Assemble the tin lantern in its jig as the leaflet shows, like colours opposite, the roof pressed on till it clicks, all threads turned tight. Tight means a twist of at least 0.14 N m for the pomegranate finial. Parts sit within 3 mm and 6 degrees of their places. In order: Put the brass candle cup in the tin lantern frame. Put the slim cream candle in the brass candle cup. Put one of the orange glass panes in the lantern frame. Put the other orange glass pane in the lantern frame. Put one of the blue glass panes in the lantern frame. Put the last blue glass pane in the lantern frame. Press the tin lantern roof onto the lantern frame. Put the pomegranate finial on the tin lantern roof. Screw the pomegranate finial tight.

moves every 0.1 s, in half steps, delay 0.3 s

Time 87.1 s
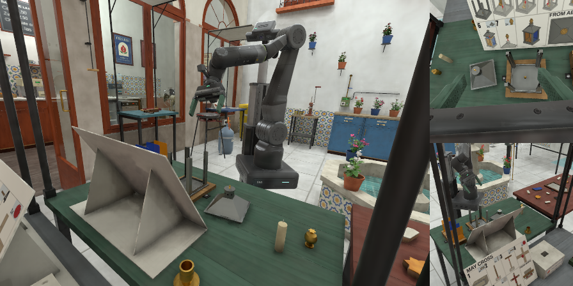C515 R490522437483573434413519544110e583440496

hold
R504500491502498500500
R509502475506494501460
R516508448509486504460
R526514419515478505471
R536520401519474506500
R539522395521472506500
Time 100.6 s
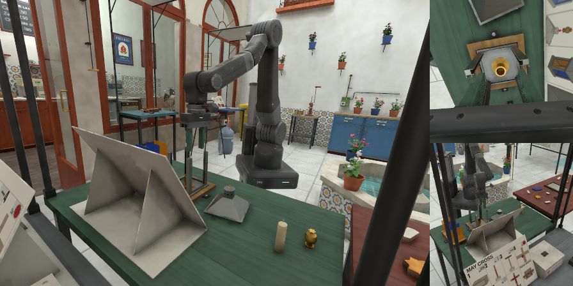C515 R486552419502600492435496424049e549445467

R592512416473524481500
R594520416474524479500
R592524414472524478500
R590528414472524478500
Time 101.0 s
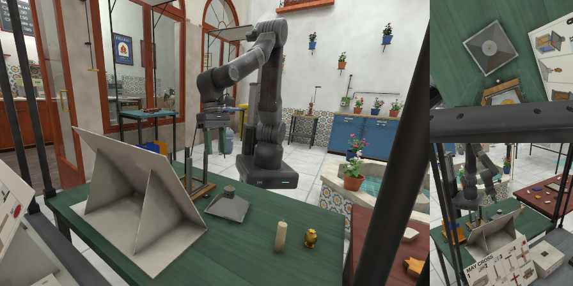C515 R506551401513595473422493438049e555443469

R586532417474524479500
R579536420477522481500
R572540424479518484500
R559542436484512489500
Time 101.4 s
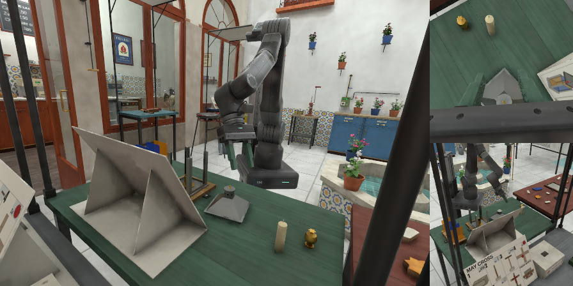C515 R525556382521585452412496454049e557444465

R544540450491508494500
R527528468
R513516484
hold
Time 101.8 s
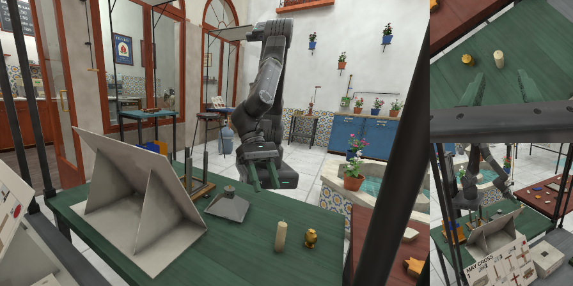C515 R539565367523576439407500464049e557447455

R502502500
hold
hold
hold
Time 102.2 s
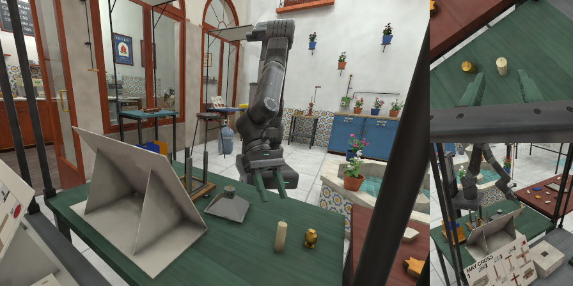C515 R542568363523575438406500465049e557449450

hold
hold
R499498504
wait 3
R503504496
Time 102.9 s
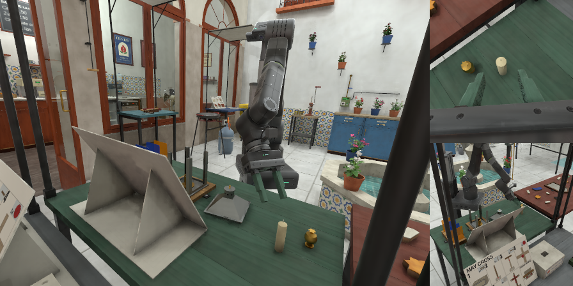C515 R542568363523575438406500465049e557449450

R506512491
R510522482
R513530474
R514536470
R512538470
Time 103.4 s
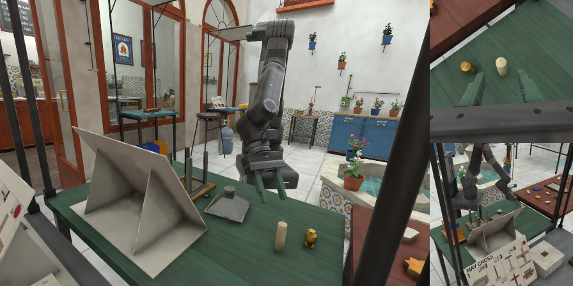C515 R542569362523575438406500465049e557450448

R511532474
R508524479498500500460
R506514489498500500460
R503506494500500500460
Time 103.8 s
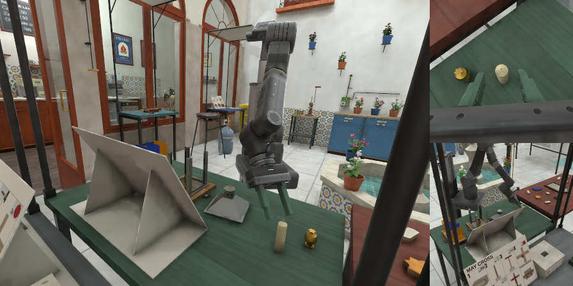C515 R545577356523575438406500465049e555454439

R502500498
R502500500500500500467
hold
hold
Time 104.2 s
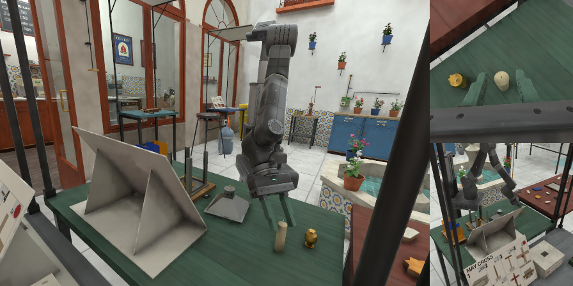C515 R546581352523575438406500465033e555457435

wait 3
R500492502
R500482502500502500500
R497458506500504500500
R493438515500508500500
R479424533500516500500
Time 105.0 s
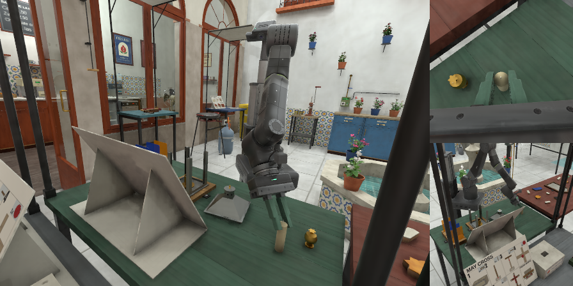C515 R546581352523575438406500465020e555457435

R466420550500524500500
R450426568500528502500
R439440582500528502500
R429452590500528500500
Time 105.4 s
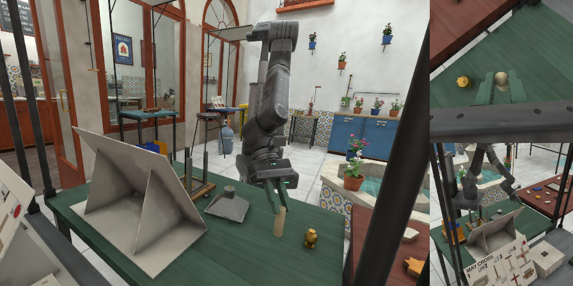C515 R543569356519575437404500472020e558451445

R425460593500530500500
R423466591500530500500
R424470589502530500500
R422474589502530500500
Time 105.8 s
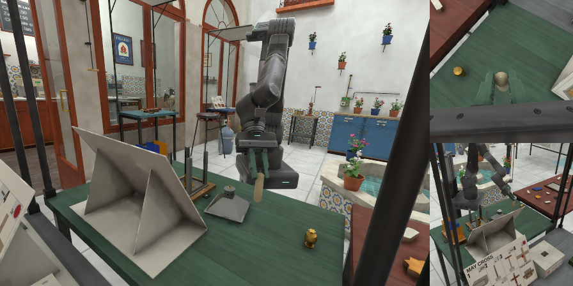C515 R531555372505575434400500492020e562443466

R418478588502528502500
R413484589502528502500
R413492591502530500500
R411502589500532500500
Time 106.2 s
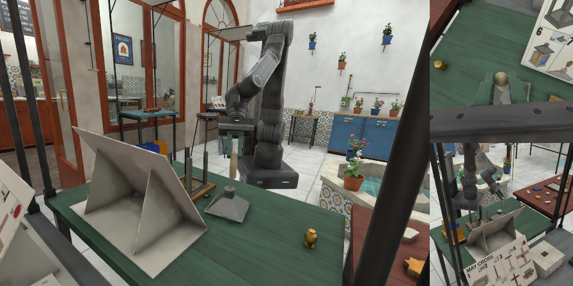C515 R516549389493575434401501512020e566440481

R410514584500530502500
R416534577502528500500
R424552567502528500500
R442560548502524500500
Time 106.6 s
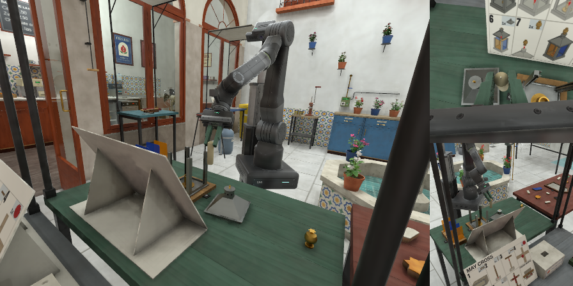C515 R498546409479575437405501533020e567440486

R461558531502516500500
R478542518502508502500
R492524509
R499510504500502500500
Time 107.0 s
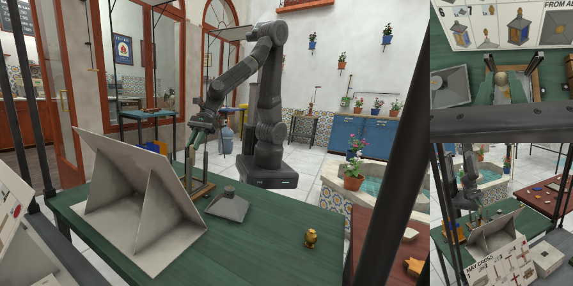C515 R479555425465575444415501553020e557441482

hold
hold
hold
hold
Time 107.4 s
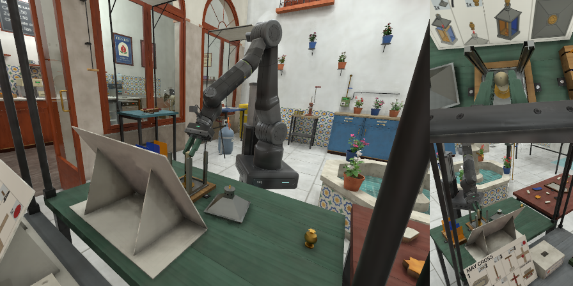C515 R476562427463575445417500556020e551442479

R502500498
R503500496
hold
hold
R502498500
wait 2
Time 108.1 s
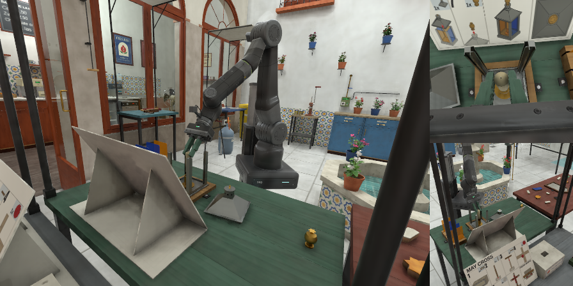C515 R476562427463575445417500556020e551442479

R502502500
R502508500
R502514500
R502518500
R502522500
R500524500
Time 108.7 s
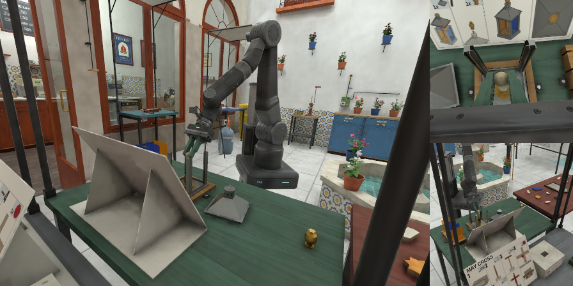C515 R476563427463575445417500556020e550442478

R502526498
R502526498
R502520500
R502512502
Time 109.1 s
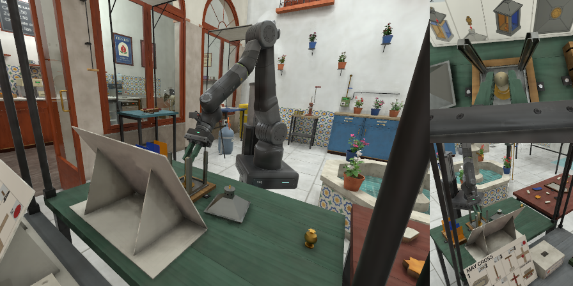C515 R476568427463575446418500557020e546444476

R502506500
hold
hold
R502504500502498500516
